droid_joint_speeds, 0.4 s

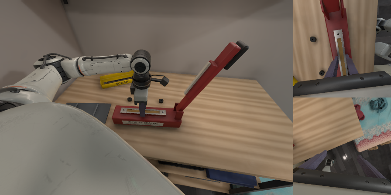R joints 114 46 -102 81 -75 98 -146, 518 -300 246, 0 0 -100, 0 -100 0, 128. L joints 60 64 -62 122 79 -97 0, 379 282 77, 0 0 -100, -81 -59 0, 30. Torso joints 346. Base. Head 40 46. Camera 132 52 517, 53 45 -72, 64 -77 0

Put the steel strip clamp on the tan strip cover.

[0.00, 0.00, 0.00, 0.00, 0.00, 0.00, 0.00, 0.00, 0.00, -0.01, 0.00, -0.01, 0.00, -0.01, 0.00, 0.68, 0.000, 0.000, 0.000, 0.000, 0.00, 0.00]
